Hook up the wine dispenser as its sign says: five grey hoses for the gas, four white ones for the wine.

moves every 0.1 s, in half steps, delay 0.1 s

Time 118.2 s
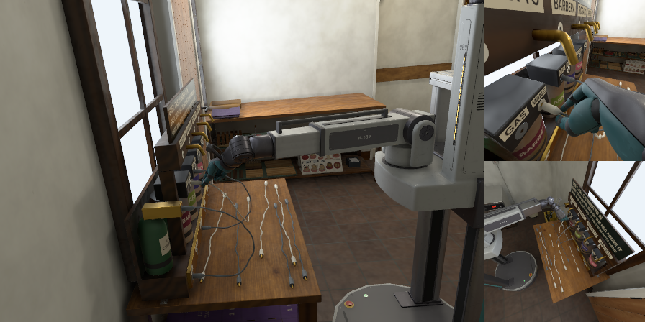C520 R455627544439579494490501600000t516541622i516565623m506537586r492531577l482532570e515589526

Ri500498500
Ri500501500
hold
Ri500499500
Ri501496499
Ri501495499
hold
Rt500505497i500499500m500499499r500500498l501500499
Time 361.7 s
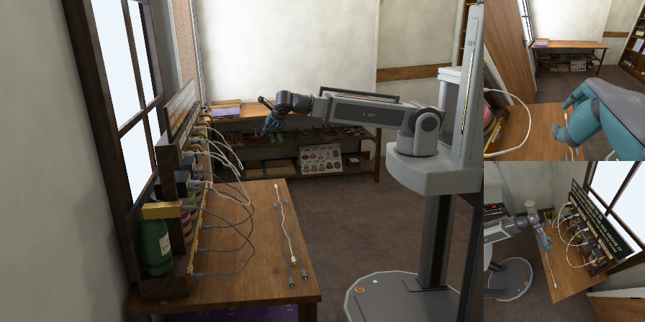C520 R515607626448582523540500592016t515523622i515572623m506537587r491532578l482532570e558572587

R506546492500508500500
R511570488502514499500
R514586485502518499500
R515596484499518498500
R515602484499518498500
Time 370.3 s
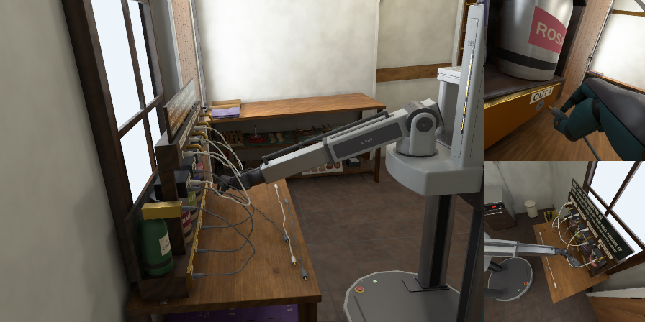C520 R455688655449582527479459589000t518535622i516562622m507533570r492528564l483531556e511650614

R489502502500484497500
R489500499500484497500
R493500498
hold
hold
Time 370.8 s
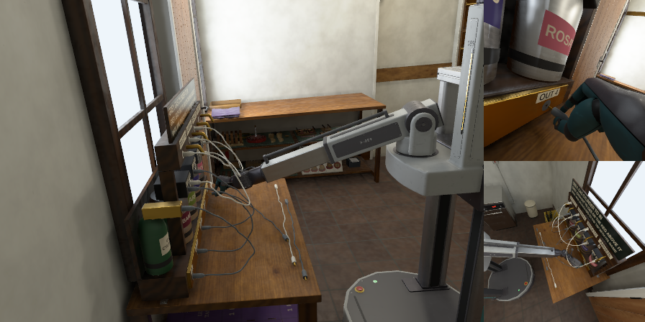C520 R452689655448583520468459585000t518535622i516562622m507533570r492528564l483531556e512650617

hold
R494500502
R489498502
R487498501
R490500501
R494500500
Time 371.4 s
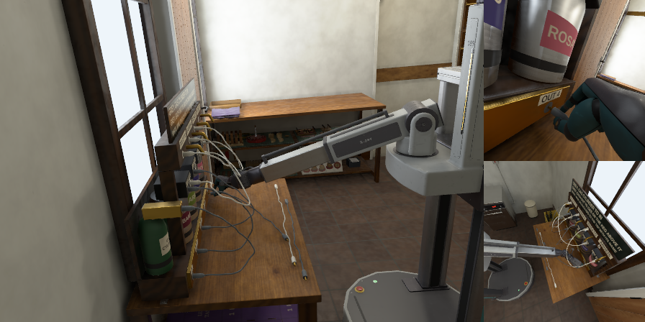C520 R450689655448583520468459585000t518535622i516562622m507533570r492528564l483531556e511650617

hold
Rt501512496i501491498
Rt501514495i501489497
Rt502518493i503484496
Rt503525488i505475491l501500501
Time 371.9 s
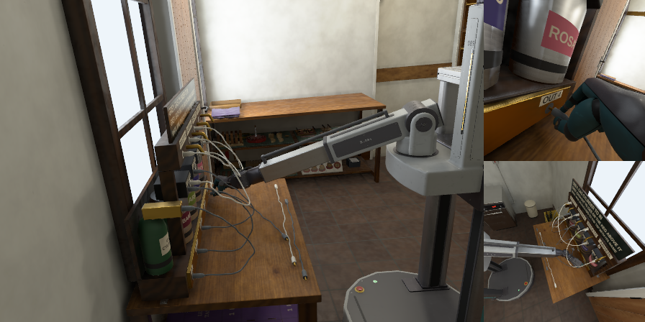C520 R450688655448583520468459585000t518536622i516562622m507533570r492528564l483531556e510650617

R499500498t504529485i506470488
Rt503529484
Rt503530484i506470487
hold
R496502498
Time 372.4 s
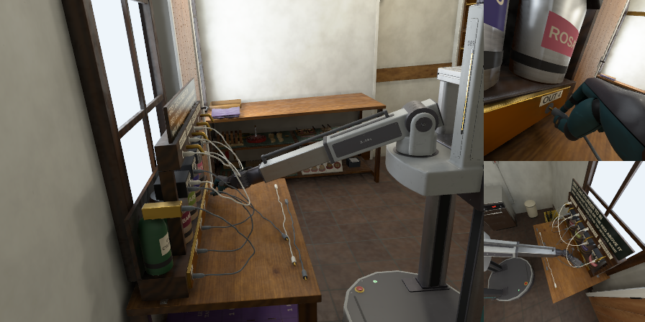C520 R450688655448583520468459585000t519537621i516561622m507533570r492528564l483531557e510650617

R492502499
R489502499
R486502496
R483504496
R486504496
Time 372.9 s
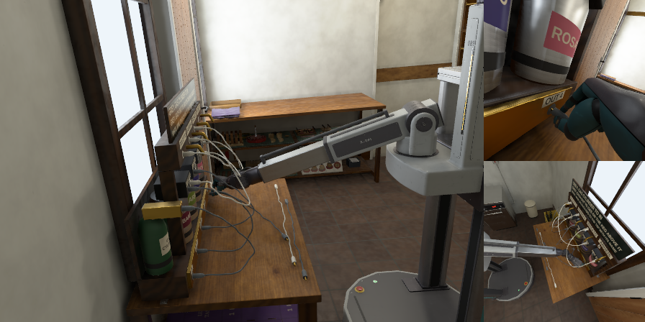C520 R448689654448583521469459585000t519537621i516561622m507533570r492528564l483531557e509650617

hold
hold
R493502498t502523489i504478492
R497500500t500508497i501492498r500500499l500500501
R498500501500500500500t500499500i500501500r500500499l500500499
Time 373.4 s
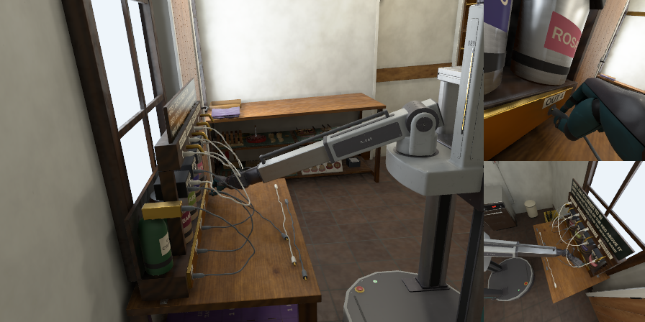C520 R448688654448583521469459586000t519537621i516561622m507533570r492528564l483531557e508650617

R500500500r499500500l501500500
R501500502t500499500r499500500l501500500
R504500502500502500500i500499500r500500501l500500501
R510502499498506507500t500498499i500502500r501500500
R514506498498510513500t498491500i499507501m500500504r500500503l500500502
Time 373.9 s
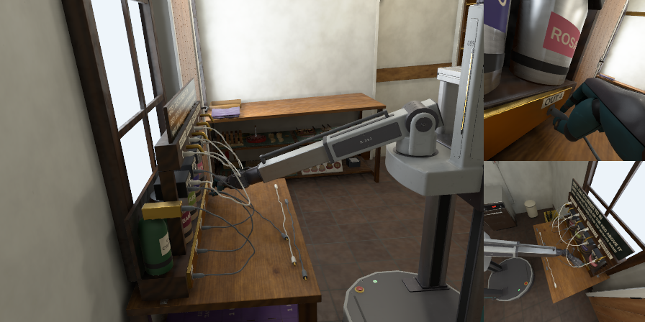C520 R449688655447582521470459586000t519535622i516563622m507533570r492528565l483531556e509650617

R517508498496514514500t497490500i499509500m500501506r499501505l500500508
R517510498496514514500t497493500i499506500m500502511r499501505l500500506
R517510498499514514500t498497500i500502500m500501506r500501504l500501509
R516508500499512514500i500499500m499500507r500502505l500501505
R508504501499508508500m499501506r500502505l500501505
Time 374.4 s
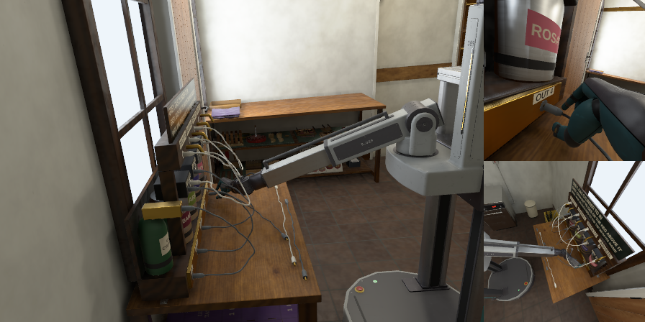C520 R453690654439575526487458590012t516526621i515571623m507534580r492530572l483531564e512655613

R503502500i500499500r499501503l500501504
Rr499501503
Rm500501502l500501502
Rl500501502
Rm500501501l500500502
R499498498i500497500
Rt499504500i500494499
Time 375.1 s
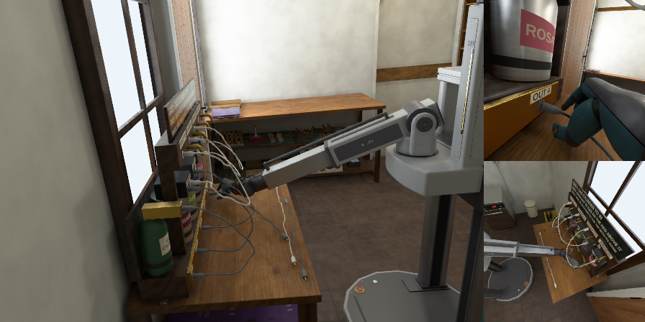C520 R454690654438574528490458590012t516525622i515569623m506536587r491532578l482532570e513656612

hold
hold
Rt500503500i500500501
Rt500503500i500502500
Rt500503500i500501500
